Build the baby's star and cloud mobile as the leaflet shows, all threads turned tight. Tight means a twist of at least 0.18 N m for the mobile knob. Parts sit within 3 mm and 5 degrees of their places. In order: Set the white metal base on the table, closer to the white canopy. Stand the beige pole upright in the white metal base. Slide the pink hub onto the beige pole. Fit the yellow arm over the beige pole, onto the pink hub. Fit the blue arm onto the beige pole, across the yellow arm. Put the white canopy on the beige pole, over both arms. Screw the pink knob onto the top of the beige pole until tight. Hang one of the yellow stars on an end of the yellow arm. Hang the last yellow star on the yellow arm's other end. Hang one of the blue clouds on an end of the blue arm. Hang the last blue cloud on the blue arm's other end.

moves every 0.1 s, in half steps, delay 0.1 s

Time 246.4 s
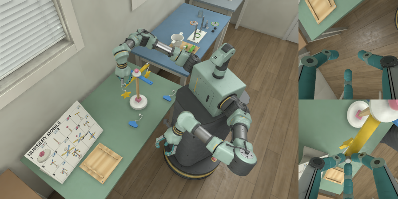C552 R457737473500600500581500441011t500486646i512507647m489506647e486695535 L516752370461591484548535581046t500531647i527485647m473484647e588693329

Rt500501499i497499498m503498498
Rt500504498i494497496m507496496
Rt500505497i492495495m509495495
Ri493496496m508496495
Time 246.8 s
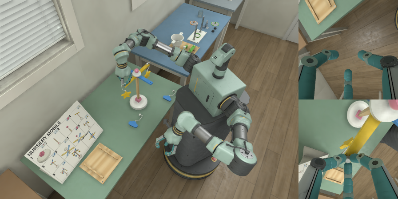C552 R457737473500600500581500441008t500487646i510506646m490506647e486695535 L516752370461591484548535581046t500531647i527485647m473484647e588693329

Rm507496496
hold
hold
hold
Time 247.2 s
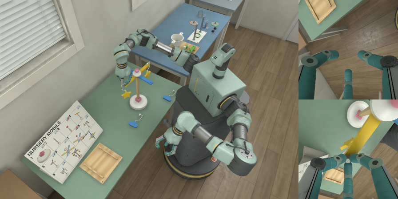C552 R457737473500600500581500441008t500487646i510505646m490505646e486695535 L516752370461591484548535581046t500531647i527485647m473484647e588693329

hold
R503498499500488500500
R503498499500472500500
R502498501500452500500
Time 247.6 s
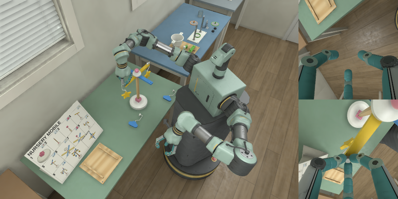C552 R457737473500600500584500446008t500487646i510505646m490505646e486695535 L516752370461591484548535581046t500531647i527485647m473484647e588693329

R502496501499440502500
R502496501499440502500
R502496501500452500500
R502498501500470500500
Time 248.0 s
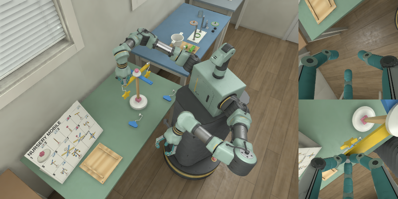C552 R457737473500600500597500477008t500487646i510505646m490505646e487693535 L516752370461591484548535581046t500531647i527485647m473484647e588693329

hold
hold
hold
Rt500504498i495497497m505497497 Lt500504500i504498500m497498500
Rt500501499i498499499m502499499 Lt500510500i508495500m492495500
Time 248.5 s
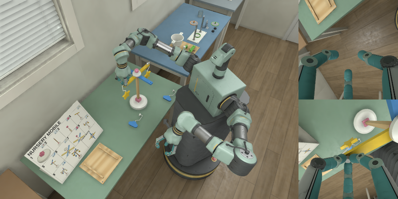C552 R457737473500600500599500483008t500487646i510505646m490505646e487693535 L516752370461591484548535581046t500531647i527485647m473484647e588693329

Rt500499500i501500500m499500500
Rt500498500i502501500m498501500
Rt500497500i503502500m497502500
Rt500496500i504502500m496502500
